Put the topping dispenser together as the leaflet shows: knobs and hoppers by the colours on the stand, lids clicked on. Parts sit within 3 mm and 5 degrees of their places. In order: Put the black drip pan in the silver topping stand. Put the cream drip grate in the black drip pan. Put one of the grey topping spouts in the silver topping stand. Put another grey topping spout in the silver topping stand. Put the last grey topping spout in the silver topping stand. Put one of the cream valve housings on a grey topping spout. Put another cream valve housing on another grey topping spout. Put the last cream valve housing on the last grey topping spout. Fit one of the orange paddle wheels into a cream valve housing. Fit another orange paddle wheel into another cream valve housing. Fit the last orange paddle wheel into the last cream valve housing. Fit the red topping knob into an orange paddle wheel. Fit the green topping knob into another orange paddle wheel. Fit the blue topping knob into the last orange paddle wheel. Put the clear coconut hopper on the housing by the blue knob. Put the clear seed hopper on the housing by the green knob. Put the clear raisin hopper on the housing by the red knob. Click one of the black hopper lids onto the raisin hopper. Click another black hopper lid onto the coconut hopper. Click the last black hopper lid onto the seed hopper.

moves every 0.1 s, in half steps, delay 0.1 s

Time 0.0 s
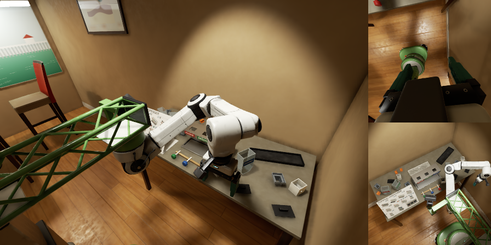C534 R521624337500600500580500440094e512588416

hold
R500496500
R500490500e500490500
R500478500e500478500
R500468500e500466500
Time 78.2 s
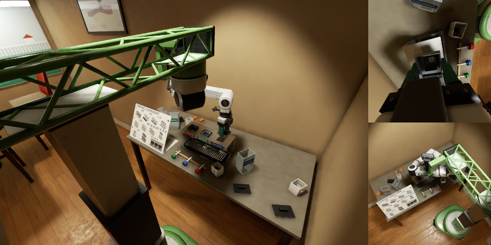C534 R550667464500600500434500425057e479592498

R490528508500490502500
R498514501500496500500
hold
hold
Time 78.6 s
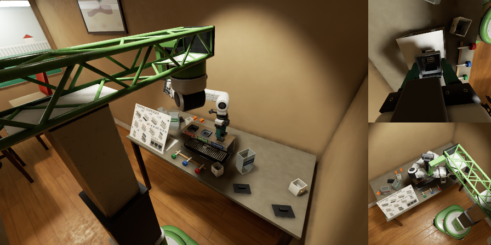C534 R548671466500600500439500421057e473595496

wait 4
R500502500
R500506500
R500510500
R500512500
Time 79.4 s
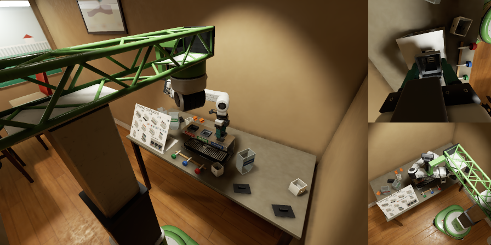C534 R548672466500600500439500421057e473595496

R500512498
R500510498
R500510500
R500510500
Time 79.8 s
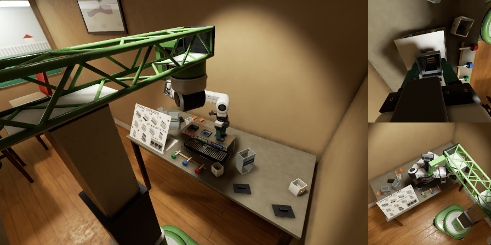C534 R548675466500600500439500421057e473597495

R500512500
R500512500
R500510500
R500510500
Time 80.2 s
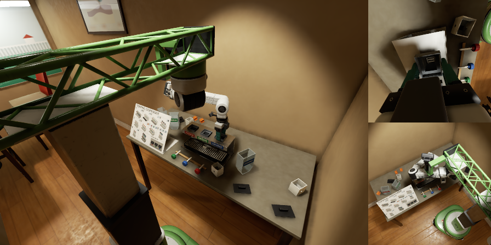C534 R548677466500600500439500421057e474598495

R500510500
R500512500
R500512498
R500510498
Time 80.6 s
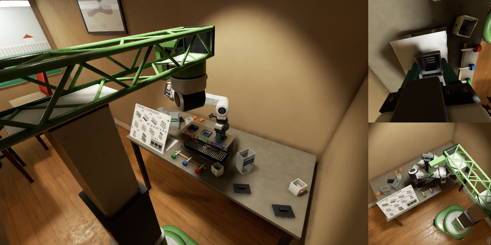C534 R548680466500600500439500421057e474600495

R500510500
R500508500
hold
R500500500
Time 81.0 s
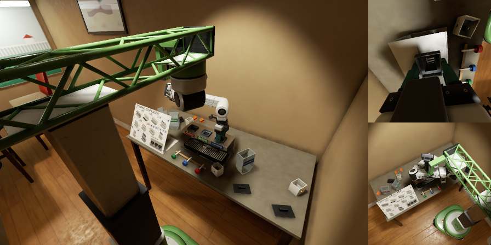C534 R548681466500600500439500421057e474601494

hold
hold
hold
hold
hold
R500500500500500500514
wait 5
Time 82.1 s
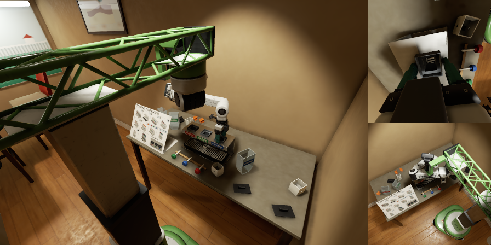C534 R548681466500600500439500421071e474601494

R500484498
R500454498
R513438489502512500500
R543448465500534500500
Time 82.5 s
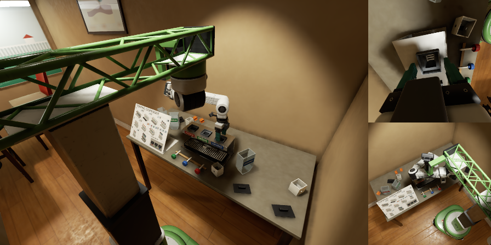C534 R549674465500600501436500423071e475597496

R574470442500550500500
R591492429500554500500
R599506421500552500500
R602512420500552500500e654514492
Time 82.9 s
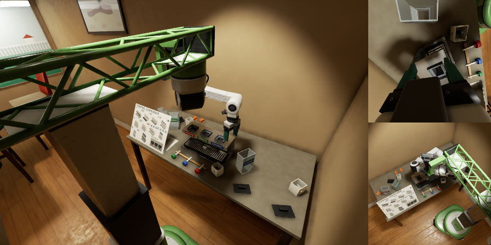C534 R567671451500600500412500452071e502598499

R602512420500552500500e651508481
R602510420500552500500
R602510420500552498500
R599510421500552498500
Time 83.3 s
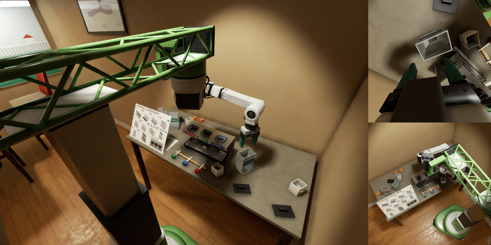C534 R586673436499600501401500483071e526599496

R599510421498552500500
R602510420498552500500e615498431
R602510420500552498500e609494425
R601510422500552498500e600494419
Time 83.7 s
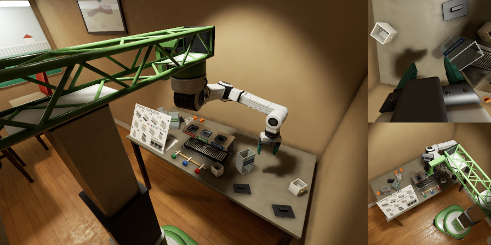C534 R610675417500600500404499526071e558600479

R601510422500552498500e589500413
R601510422499554498500e582498407
R597520423499556498500
R593540430500560498500
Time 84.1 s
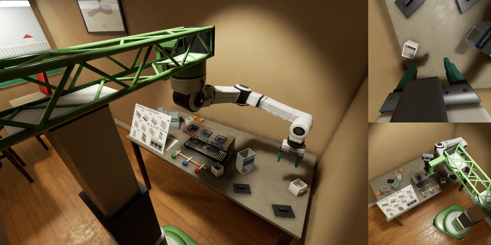C534 R628678403500600500418500558071e572600464

R576564442500560498500
R552582463500556498500
R529582484499546498500
R511564497499532498500
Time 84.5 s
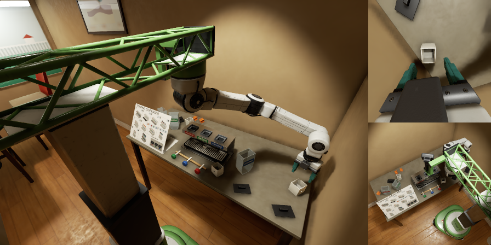C534 R642694391500600500452500588071e582607440

R503540503500518498500
R501518502
hold
R500500502
